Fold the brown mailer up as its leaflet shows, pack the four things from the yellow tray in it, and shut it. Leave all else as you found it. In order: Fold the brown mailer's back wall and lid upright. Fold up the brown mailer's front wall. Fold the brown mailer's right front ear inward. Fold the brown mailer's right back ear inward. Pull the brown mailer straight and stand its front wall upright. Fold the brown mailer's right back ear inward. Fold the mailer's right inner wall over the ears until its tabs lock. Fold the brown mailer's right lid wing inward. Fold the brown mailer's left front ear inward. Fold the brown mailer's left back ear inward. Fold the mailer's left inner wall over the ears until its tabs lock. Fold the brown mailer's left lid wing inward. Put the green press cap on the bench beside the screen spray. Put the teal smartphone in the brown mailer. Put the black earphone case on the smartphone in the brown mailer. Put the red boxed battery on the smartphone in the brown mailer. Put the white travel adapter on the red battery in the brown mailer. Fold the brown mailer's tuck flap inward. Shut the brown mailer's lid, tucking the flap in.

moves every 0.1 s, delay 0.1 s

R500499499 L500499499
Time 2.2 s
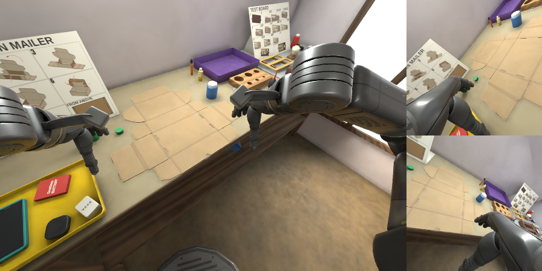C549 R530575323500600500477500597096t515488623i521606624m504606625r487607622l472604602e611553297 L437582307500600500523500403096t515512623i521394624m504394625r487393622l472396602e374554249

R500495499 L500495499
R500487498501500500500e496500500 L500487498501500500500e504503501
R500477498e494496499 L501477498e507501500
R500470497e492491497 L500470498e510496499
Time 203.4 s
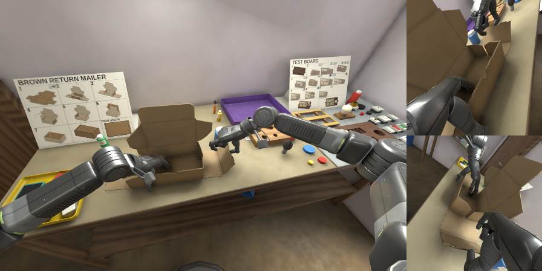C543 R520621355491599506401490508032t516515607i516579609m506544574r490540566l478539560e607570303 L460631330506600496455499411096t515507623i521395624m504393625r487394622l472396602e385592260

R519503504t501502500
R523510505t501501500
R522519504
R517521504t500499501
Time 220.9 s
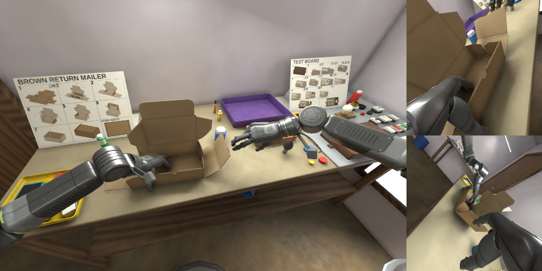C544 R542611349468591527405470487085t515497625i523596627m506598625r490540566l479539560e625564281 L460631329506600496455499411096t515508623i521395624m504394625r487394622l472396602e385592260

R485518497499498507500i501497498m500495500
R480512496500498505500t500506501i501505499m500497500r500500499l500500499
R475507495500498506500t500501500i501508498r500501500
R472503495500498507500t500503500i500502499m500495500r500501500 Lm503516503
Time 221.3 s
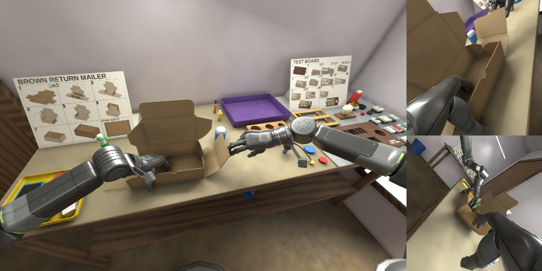C544 R536616347461588525408463485079t515501625i524597627m506594625r490540566l479539560e624567283 L460631329506600496454499411096t515507623i521395624m504394625r487394622l472396602e385592260

R468499494499497511500i500491499r500500501e492510509
R464494493499496513500m500495500
R462494492499496514500t500502499i500493499
R461497491500496514500t500509500i500501501m500495500r500500499e486528508
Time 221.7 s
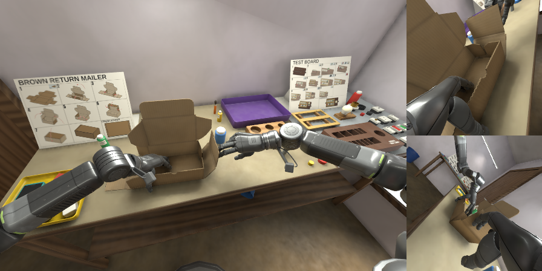C543 R522615345445581522417448481071t515504625i524590625m506588625r490540567l479539559e620573287 L460631330506600496455499411096t515507623i521395624m504394625r487394622l472396602e386592260

R460499491500496513500t501522499i499495501m500490499r500500497l500500498e484534507
R459501492500497511500t501524498i499492500m500488498l501500497e481536507
R459502493t499495500i500498499m500503500r500500501l500500501e480528510
R460503494t499488500i501498499m500505501r500500502e481517513
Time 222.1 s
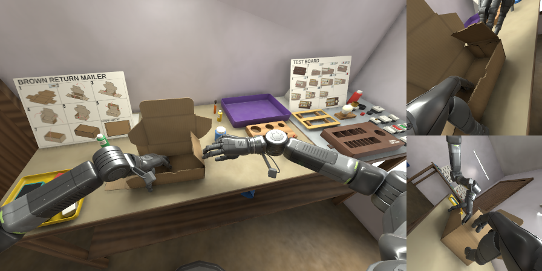C544 R508614341434572520425437478041t516524624i523583626m506578624r490540564l479539557e615582289 L460631329506600496455499411096t515507623i521395624m504394625r487394622l472396602e386592260

R467504495500500497500i501503499l500500502
R476505497500501494500t500497499i501498499m500499500
R486505499500503489500t500501500 Lm502516504
R491505500501505485500t500503500i501499500m500497500
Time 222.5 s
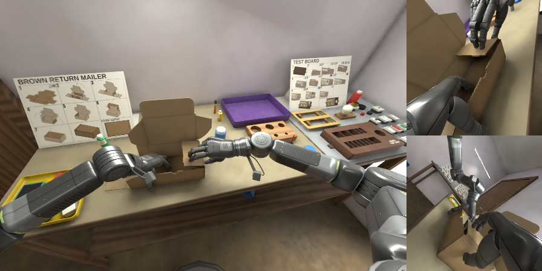C544 R497616339437575520423440478059t515510624i523584625m506584625r490540566l479539559e609586294 L460631329506600496455499411096t515507623i521395624m504394625r487394622l472396602e386592260

R493505501501506481500t500504500i500498501m500499500
R494506502501506480500t501509500i500496501m500497500r500500498l500500499 Lt501500500
R495507502501506480500l500500498 Lm502516503
R497508502501506480500i499495500r500500497e485460522
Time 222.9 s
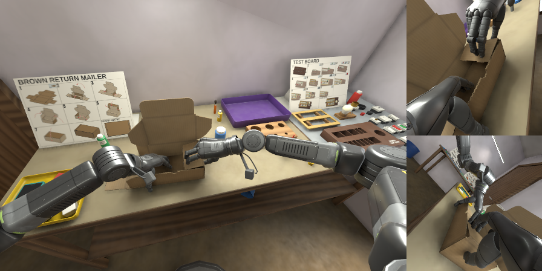C543 R496618340458587525409461484054t515513624i524582625m506581625r490540565l479539559e607574302 L460631330506600496455499411096t516507623i521395624m504394626r487394622l472396602e386592260

R497508502501506481500m500498500e482467520
R498508503500506482500t501506500i499495500m500497500e480475518 Lt499500500
R499508503500506484500t501506500e482487514
R500507503500505485500t501506499i500496499m500497499
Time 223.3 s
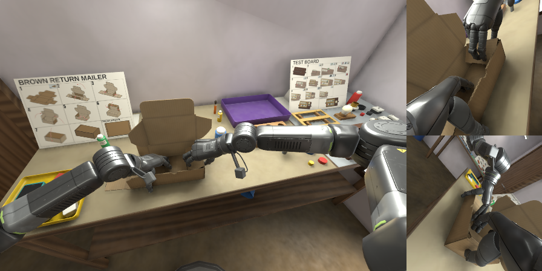C543 R496622341485595528401486492044t515519624i523577625m506578625r490540563l478539557e599560311 L460631330506600496454499411096t516508623i521395624m504394626r487394622l472396602e386592260

R500506502501504487500t501506499i500496499m500497499 Lt499499500
R501505502501503489500i500496499m500496499 Lm502516502
R501504502500503492500t500505500i500496500r500501499l501500499
R502504502500502495500t500506499i500496500m500497500
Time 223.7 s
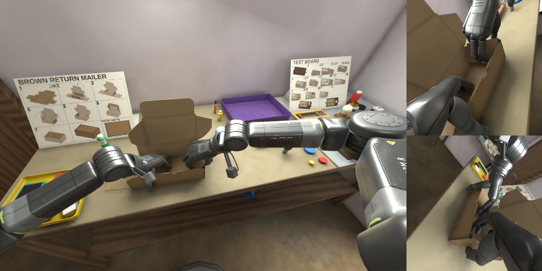C543 R497624341499596529400500496037t515523624i523574624m506575624r490540563l478539557e595559313 L460631329506600496454499411096t516507623i521395624m504394625r487394622l472396602e386592260

R503504501500501496500t500506499i500496500m500497500l500501499
R503504500500501496500t500507499i500494500m500496500r500500499l500501499
R503503500
R504503500500500500500i499493499m500495499 Lm502516503
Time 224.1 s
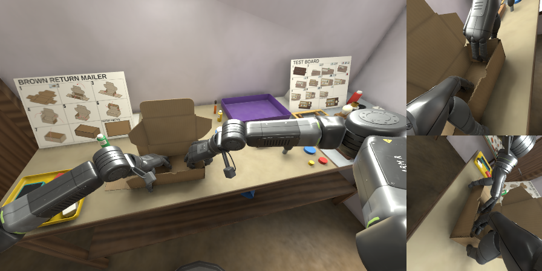C543 R498625341505596529400505498029t515528623i524571625m506572625r490541562l479540556e594558314 L461631329506600496454499411096t516507623i521395624m504394625r487394622l472396602e386592260

R505503501t501506499i499492499m500494499
R505503501r499500499
hold
Rt501501500m500495499
